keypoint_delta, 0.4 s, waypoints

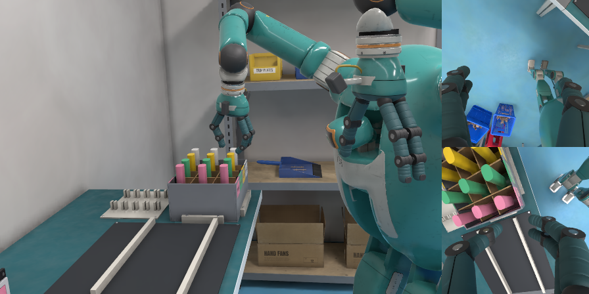R 13 274 1202, -6 97 23, 86 17 -47, 38, tips 0 -28 145, 12 27 147, -12 27 147. L 217 181 655, 0 100 0, -34 0 94, 126, tips 0 75 145, 12 -74 147, -12 -74 147. Base. Camera 497, -1 23 97, 100 5 0

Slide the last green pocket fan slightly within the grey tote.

R506502485498500495488501495t500500500i500500500m500500500 L500500500 B501500500
